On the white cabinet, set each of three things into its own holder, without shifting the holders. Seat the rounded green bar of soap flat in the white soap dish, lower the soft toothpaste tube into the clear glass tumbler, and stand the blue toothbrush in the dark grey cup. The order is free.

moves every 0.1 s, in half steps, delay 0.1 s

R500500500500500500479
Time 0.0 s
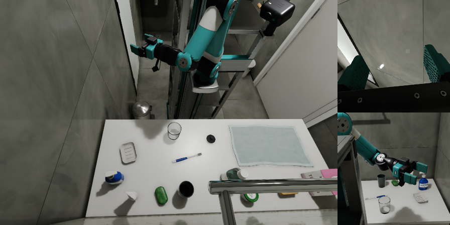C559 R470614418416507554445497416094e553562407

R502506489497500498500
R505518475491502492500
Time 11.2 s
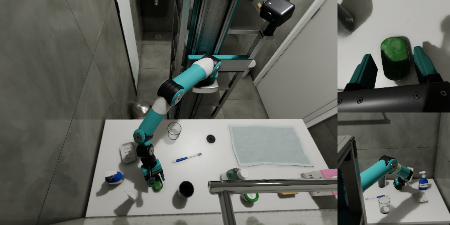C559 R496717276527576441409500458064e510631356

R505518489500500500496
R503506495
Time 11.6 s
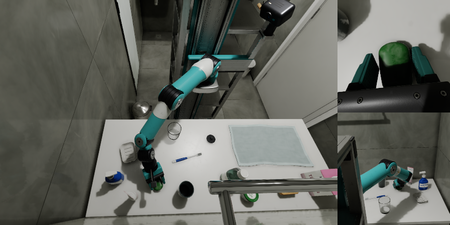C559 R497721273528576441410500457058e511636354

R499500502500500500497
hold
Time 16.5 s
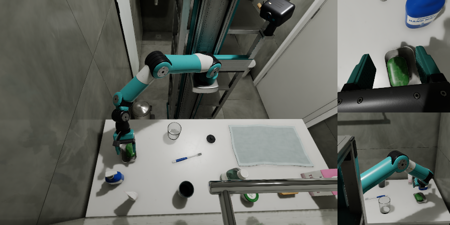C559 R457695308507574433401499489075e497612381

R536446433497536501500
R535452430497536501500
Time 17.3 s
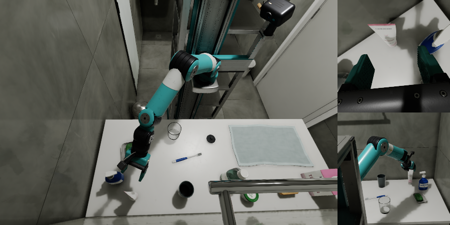C559 R470677277471571436409500541075e522600363

R506514456497520501500
R497510479498510499500
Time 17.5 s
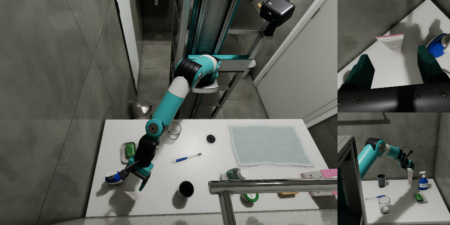C559 R472678269464571440414500551075e526603357

R500504493500504500500
hold
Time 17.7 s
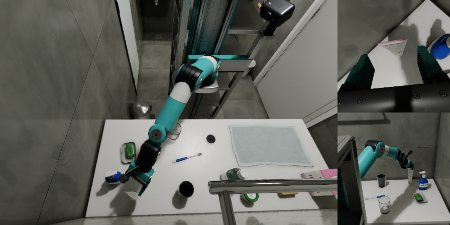C559 R472679267462571441416500555075e527606355

R500500500
R497500501500498500497
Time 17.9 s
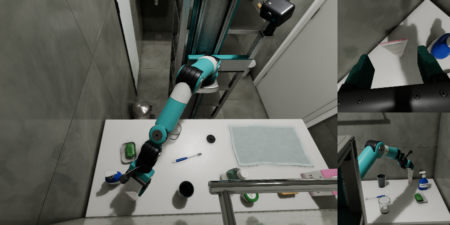C559 R472679266461571441417500555075e527606355

R494510491500500500496
R490520483
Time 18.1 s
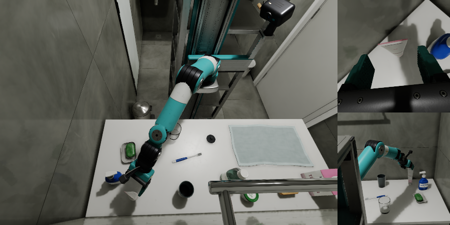C559 R472679266461571441416500555072e527606355

R484534474500500500497
R480538469
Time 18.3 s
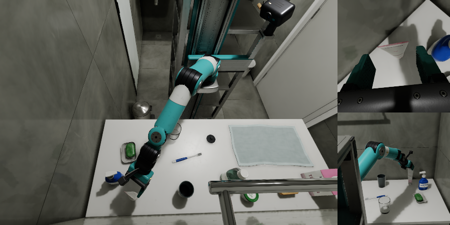C559 R471681265461571441417500555071e526610353

R480538469500500500497
R484528477
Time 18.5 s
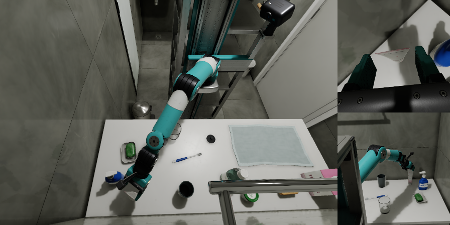C559 R469686261461571441417500555068e524616351

R488520485
R493514488
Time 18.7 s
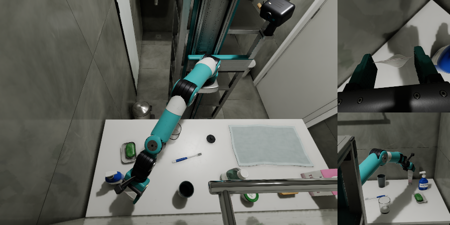C559 R467689259461571441417500555065e523622349

R497506493
hold
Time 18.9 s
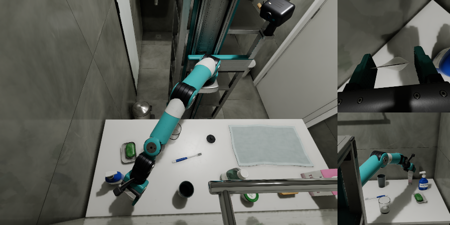C559 R466690257461571441417500555065e523625348

hold
R500500500500500500497
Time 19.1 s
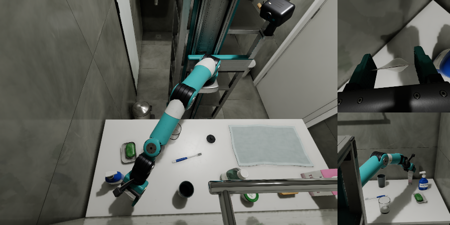C559 R466691257461571441417500555065e523626348

hold
R502500501500500500497
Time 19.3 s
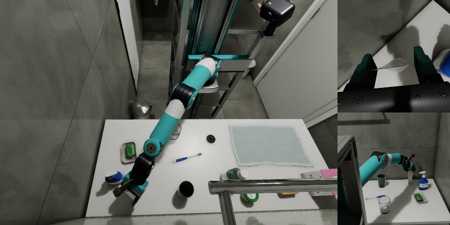C559 R466691257461571441417500555062e523626348

hold
R500498500500500500497
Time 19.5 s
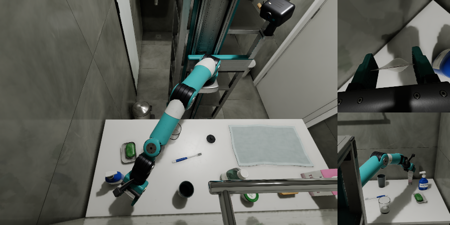C559 R466691257461571441417500555059e523626348

hold
hold
R500498500499500502496
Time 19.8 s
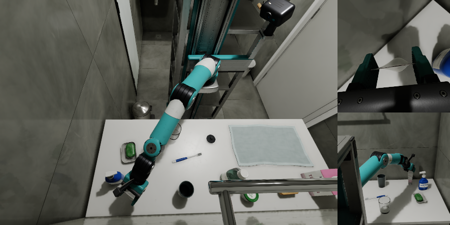C559 R466691257461571441417500555058e523626348

R500498500499500502509
hold
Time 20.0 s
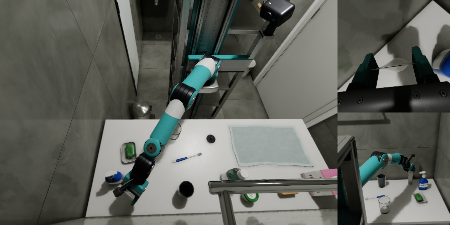C559 R466691257461571441417500555058e523626348

hold
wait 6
R501484503
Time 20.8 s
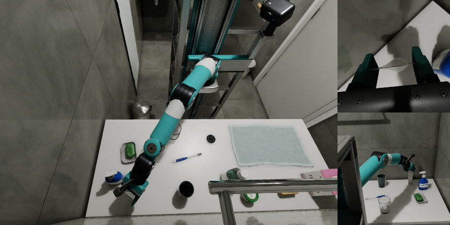C559 R466691257461571441417500555058e523626348

R503468507500502500500
R511446519500510500500
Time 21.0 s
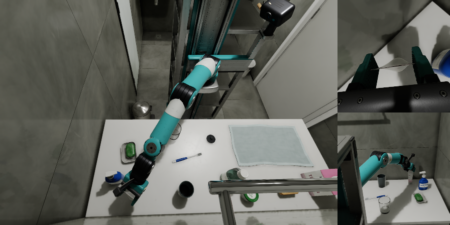C559 R466689257461570441417500555058e523625348

R521434536500516500500
R533428558500522500500
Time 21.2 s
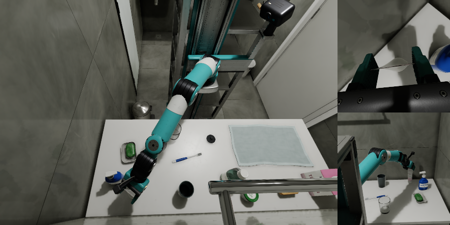C559 R467683260458571443419500559058e524619350

R542436574500524500500
R548446583500526500500
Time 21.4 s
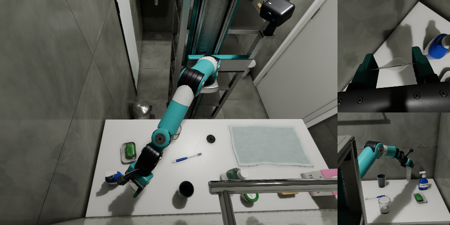C559 R471675267453570446425500566058e529608353

R549454588501528498500
R551460592503528499500
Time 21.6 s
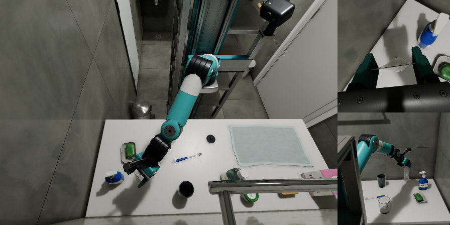C559 R476670276448570451432500573058e534597357

R553462593502526501500
R555464597500526500500
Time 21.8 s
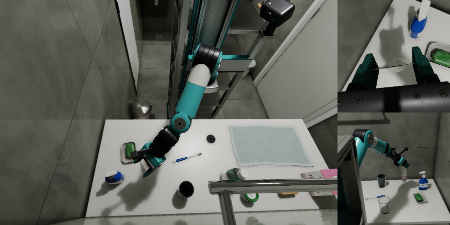C559 R482666286444571457439500579058e540589362

R553468596500528500500
R553472596500528500500
